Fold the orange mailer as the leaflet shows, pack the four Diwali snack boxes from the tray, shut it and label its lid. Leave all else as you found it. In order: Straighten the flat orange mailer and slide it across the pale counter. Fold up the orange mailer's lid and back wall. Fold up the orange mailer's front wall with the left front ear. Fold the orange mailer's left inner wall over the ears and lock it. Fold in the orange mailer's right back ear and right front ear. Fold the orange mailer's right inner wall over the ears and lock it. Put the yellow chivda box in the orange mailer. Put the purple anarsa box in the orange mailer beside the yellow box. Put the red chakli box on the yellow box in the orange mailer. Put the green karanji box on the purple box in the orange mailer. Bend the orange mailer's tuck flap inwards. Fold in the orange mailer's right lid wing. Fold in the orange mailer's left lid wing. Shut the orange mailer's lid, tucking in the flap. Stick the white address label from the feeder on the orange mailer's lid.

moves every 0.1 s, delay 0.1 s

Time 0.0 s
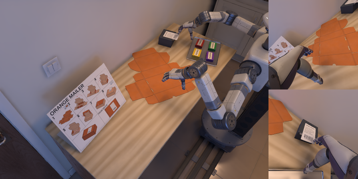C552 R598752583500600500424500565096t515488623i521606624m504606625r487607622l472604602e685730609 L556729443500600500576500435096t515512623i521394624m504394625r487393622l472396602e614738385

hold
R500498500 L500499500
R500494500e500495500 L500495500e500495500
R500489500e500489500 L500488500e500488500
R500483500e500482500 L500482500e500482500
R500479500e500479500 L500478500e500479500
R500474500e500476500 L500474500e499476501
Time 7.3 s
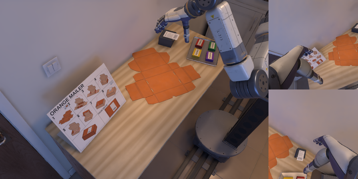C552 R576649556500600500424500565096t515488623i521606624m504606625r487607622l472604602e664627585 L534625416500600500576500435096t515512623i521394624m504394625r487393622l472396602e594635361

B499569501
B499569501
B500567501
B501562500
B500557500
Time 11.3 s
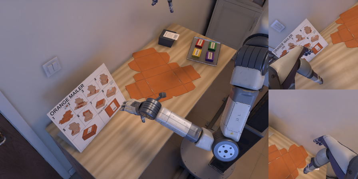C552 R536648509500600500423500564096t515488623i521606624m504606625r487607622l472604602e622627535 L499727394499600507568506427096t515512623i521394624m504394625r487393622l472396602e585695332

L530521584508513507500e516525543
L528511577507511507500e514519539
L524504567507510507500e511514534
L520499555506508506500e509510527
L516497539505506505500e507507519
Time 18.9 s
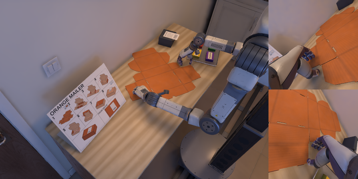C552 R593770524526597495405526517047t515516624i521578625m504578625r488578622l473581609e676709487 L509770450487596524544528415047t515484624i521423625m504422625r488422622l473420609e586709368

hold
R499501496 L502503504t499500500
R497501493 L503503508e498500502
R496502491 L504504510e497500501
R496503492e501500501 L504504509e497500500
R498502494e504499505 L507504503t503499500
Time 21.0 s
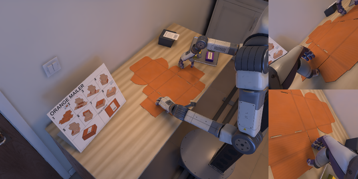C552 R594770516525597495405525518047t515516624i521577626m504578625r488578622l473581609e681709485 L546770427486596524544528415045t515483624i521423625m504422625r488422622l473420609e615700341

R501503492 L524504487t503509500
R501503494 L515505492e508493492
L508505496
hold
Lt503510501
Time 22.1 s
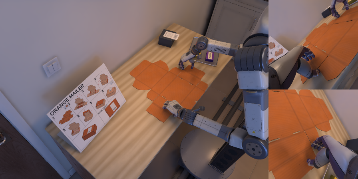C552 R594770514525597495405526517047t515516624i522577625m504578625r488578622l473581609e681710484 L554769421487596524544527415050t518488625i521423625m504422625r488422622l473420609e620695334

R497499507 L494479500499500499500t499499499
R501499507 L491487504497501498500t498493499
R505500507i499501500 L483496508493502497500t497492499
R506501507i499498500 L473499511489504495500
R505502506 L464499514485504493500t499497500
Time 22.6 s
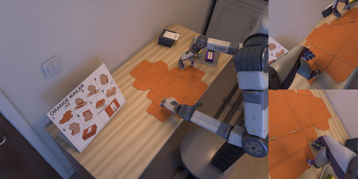C552 R595770517526597495405526517049t515516624i522580625m504578625r488578622l473581609e680709486 L549763422490598518543520412049t515486624i521423625m504422625r488422622l473420609e621696337

R503503504 L460500516483505493500e455525537
R502503502i500498500 L458500517482505492500
R502503501500501500500 L458500518482505492500
Ri499499500 L462501516483504493500
L468505513486504494500
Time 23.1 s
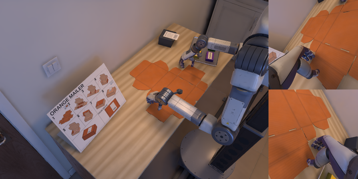C552 R596770518525597495405525518047t515516624i522577625m504578625r488578622l473581609e682709487 L530763429504599489536488408047t515484624i521423625m504422625r488422622l473420609e597707355

L477510509490503496500
L487515505494502497500
Ri500501500 L496516502
L499513501
L501508500
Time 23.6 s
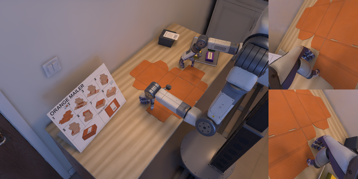C552 R596770518525597495405525518047t515516624i521577625m504578625r488578622l473581609e682709486 L521769431509597475532474409047t515484624i521423625m504422625r488422622l473420609e582708365

Ri500502501
hold
L500502500499500500500i500498500
hold
hold
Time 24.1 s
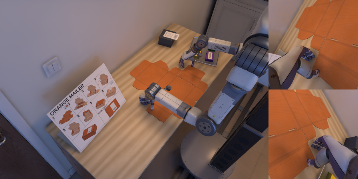C552 R596770518524597495405525518047t515516624i521577626m504578625r488578622l473581609e682709486 L521770432508597476532474409046t515484624i521424625m504422625r488422622l473420609e582708366

R503503498 L503502498i500497501
R506503496 L505502496
R508503495 L507502494
R509503493i500501500 L509503493
R510503492 L511503491
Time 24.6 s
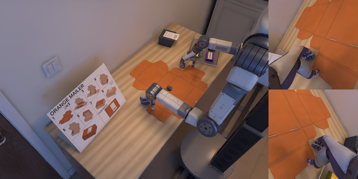C552 R597770517524597495405525518048t515516624i521579626m504578625r488578622l473581609e683709486 L523770430508597476532475409048t515484624i520421626m504422625r488422622l473420609e583708364

R513503490i500500499 L513503489i501500500
R519503486i500499500 L519503485e519500487
R525503481i501498500 L526503480i501501500
R529503478500499499500 L531503477
R531503477i501497500 L532503475i501502500
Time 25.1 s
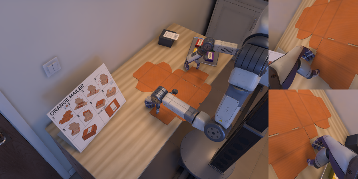C552 R605770511524597495405525518048t515516624i520579625m504578625r488578622l473581609e691708482 L531770424508597476532475409048t515484624i521421625m504422625r488422622l473420609e590708358

R529503478 L530503476
R526503480 L527503479
R520502485 L521503484
R513502490 L514503489i500501501
L507503494
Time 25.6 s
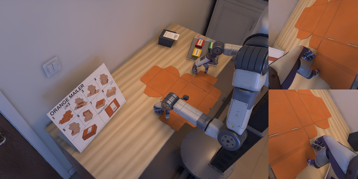C552 R617770502524597495405525517047t515516624i521577625m504578625r488578622l473581609e704705475 L543770415508597476532475409047t515484624i521422625m504422625r488422622l473420609e601705347

R503502498 L503503497499499499500
hold
hold
L502503497
Li500501500e496498495
Le484493484
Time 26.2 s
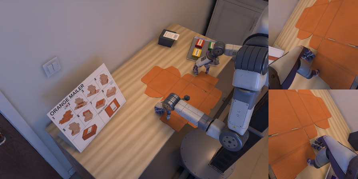C552 R618770501524597495405525517047t515516624i521577625m504578625r488578622l473581609e706705474 L544770414508597476533475409047t515484624i521422626m504422625r488422622l473420609e603704346

Li500501499e473488477
L501503498e467484475
Le465483477
Ri500500501 Le465482480
Le466482483
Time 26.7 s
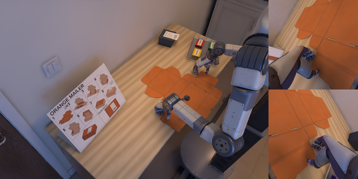C552 R618770501524597495405525517047t515516624i521577625m504578625r488578622l473581609e706705474 L544770414508597476533475409047t515484624i521423625m504422625r488422622l473420609e590698337

Ri500501500 Le468483486
hold
hold
Li500500501
hold
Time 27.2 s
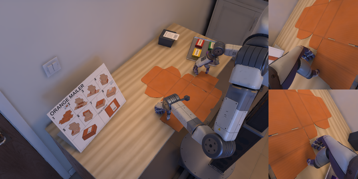C552 R618770501524597495405525517047t515516624i521577625m504578625r488578622l473581609e706705474 L544770414508597476533475409047t515484624i521423625m504422625r488422622l473420609e579693332

hold
R500498498500497500500t500498500i500504500m500502500r500502500l500502500 L500500500
R499494496500494500500t500490500i500513500m500510500r500510500l500507500 L498497502498500499500i500499500
R498491489500490502500 L495492508497499499500
R499490482499487504500i500507500 L492489514497497499500
R502493473498484504500i500501500 L489488520497496499500
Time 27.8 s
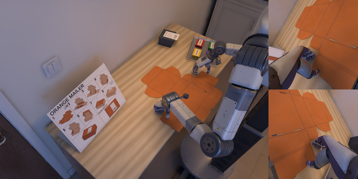C552 R618768498523597498403523508066t515507624i521589625m504587625r488587622l472587609e707704476 L543768416510596474533472410047t515484624i521422626m504422625r488422622l473420609e577693333

R504496468498482504500i500499500 L486488525496496498500
R506499464498481504500i500499500 L483491530496496498500
R505500465498482505500i500499500e512493501 L482494532496496497500
R505500465498482505500 L482496533496495497500
R505499464498482504500 L482497534495495498500
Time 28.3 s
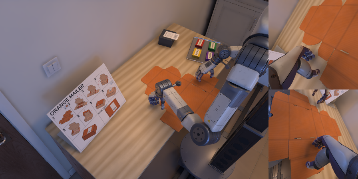C552 R619766482515599501404515477068t515505624i521588625m504588625r488588622l473588609e713701478 L535763429515594468539465415047t515484624i521422626m504422625r488422622l473420609e571699348

R506500465498481504500 L482498534495495498500
R506500465497481504500 L482497534495496498500
R505500466497482504500 L482497534496495498500
R505499465498482504500 L482497534496495498500
R505499465498482505500 L482498533496495498500
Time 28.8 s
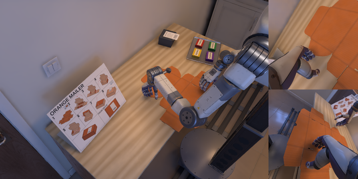C552 R622766464508600502416508446068t515505624i521588625m504588625r488588622l473588609e716699481 L527762446522590462544456422047t515484624i521422626m504422625r488422622l473420609e563702370

R505499465498482505500 L482498533496496498500
R505502466498483504500 L485501532496496498500
R505505468498485503500e495503498 L487503529496496498500
R505510473498489502500e496504494 L490507523497496498500
R505514478499493502500 L493510519498496499500
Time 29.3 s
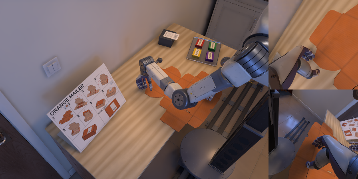C552 R624767447500600500435500424068t515505624i521588625m504588625r488588622l473588609e715699482 L519762462529586457548448429047t515484624i521422626m504422625r488422622l473420609e557698392

R504513485 L496512514498496499500
R503511491 L498511510498497499500
R501507497 L499509506499498500500
R500506499 L500506504
R500506500 L500504502500499500500
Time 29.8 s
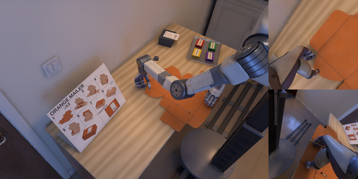C552 R625772441499600500438499422067t515505624i521588625m504587625r488588622l473588609e714700480 L518767468533584456551445433047t515484624i521422626m504422625r488422622l473420609e556695404

R499506500m500501500 L501501500
R499506500 L502500498
R499504500 L504500496
R500503501 L508500492
Rm500502501 L511500490
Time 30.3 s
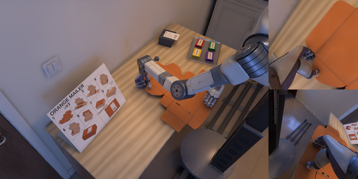C552 R625774441499600499438499422067t515505624i521588625m504587625r488588622l473588609e713701480 L519768467533584457551445434047t515484624i521422626m504422625r488422622l473420609e556695404

L513500489
R499500500t500494500i500505500m500508500r500506500l500508498 L512500489
R497497501501499500500t500490500i500510500m500515500r500511500l500511496 L510500492
R494494503502499502500m500516500 L506500495
R486489506505498505500m500512499l500504498 L503500498
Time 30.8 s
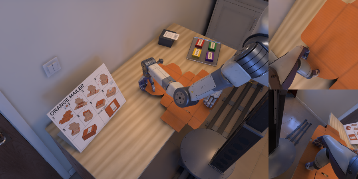C552 R624774442498600500438499421083t515498624i521595626m504598625r488596622l473596607e713701480 L525768462533584457551446433047t515484624i521422626m504422625r488422622l473420609e559699396

R478486510507497508500t500498500m500502500
R468487515508496510500m500496500 Li500501500
R463491518509496511500m500494500 L500500500
R464496518509496511500m500496500e481508502
R469501516508497510500
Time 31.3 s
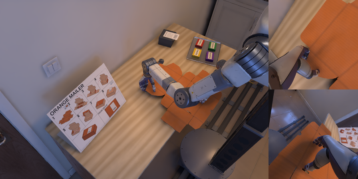C552 R610768449483598513443501418089t515495624i521598625m504600625r488599622l473597606e708703482 L525767462533584457551445434047t515484624i521422626m504422625r488422622l473420609e560700395

R479507512506498507500
R488511508504498505500
R495513504502498503500
R496513504502499503500
R498514504
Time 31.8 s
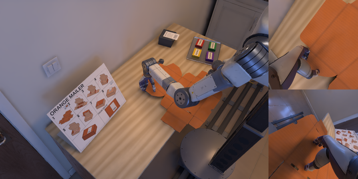C552 R601771453472594518446500416089t515495624i520600625m504599625r488599622l473597606e702705483 L525767462533584457551445434047t515484624i521422626m504422625r488422622l473420609e560700395

R498514504503500500500
Ri502496501
hold
Rt501502500i503496501
hold
Rt501503501i503495502
Rt501504501i503495502
Li500501499
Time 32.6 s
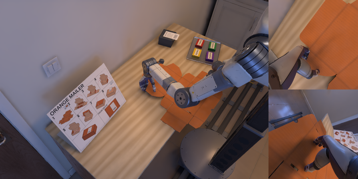C552 R600772453468593518447498415092t515493624i520600625m504599625r488599622l473597606e702705485 L526767462533584457551445434047t515484624i521422626m504422625r488422622l473420609e560700395

Rt501504501i503494501 L497502501
Rt501505501
R500514504
Ri504493502
Rt501506501
Li500500501
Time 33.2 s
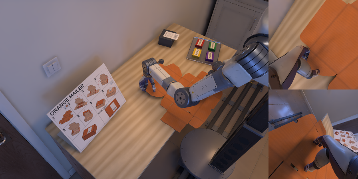C552 R600771453468593518447498415091t515493624i520600625m504599625r488599622l473597606e702705485 L525768462533584457551445434047t515484624i521423625m504422625r488422622l473420609e560700396

Rt500507501i504492502 L499497499500501500500
R500514504t500507502 L500492497i500500501
Ri503491502 L503483493501503500500
Rt500507502i503491502 L506473489502505499500
Rt501507501 L509464485504509497500i500502500
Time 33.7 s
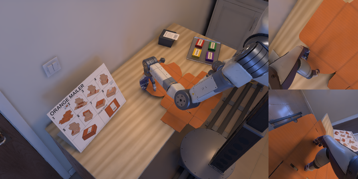C552 R600771454468593518447498415090t515494625i521600625m504599625r488599622l473598606e702705485 L526762460532584457549446432048t515484624i521421626m504422625r488422622l473420609e560700393

Rt501504501i502494501 L511458483506513495500
Rt501506501i500495501m500498500 L514457480509514495500i500503500
Rt501510502i500493501m500497500 L518458477511515494500
Ri500494501 L521462474513514494500i500504499
Rt501508501 L523469473513514493500
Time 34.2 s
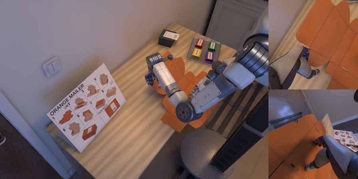C552 R600772453468593518447498415089t514495625i520601625m504597625r488599622l473598606e702705485 L534741450528588462529455415047t515484624i521422626m504422625r488422622l473420609e559701377

Rt502506501 L525475472514513493500
Rt502505501i502494502m500501501 L525480472514513494500
Rt502504500i502495501m500501500 L526486471513513494500i501503500
Ri502496501m500501500 L528492471513513494500
Rt502503501m500501500 L529498471513513495500
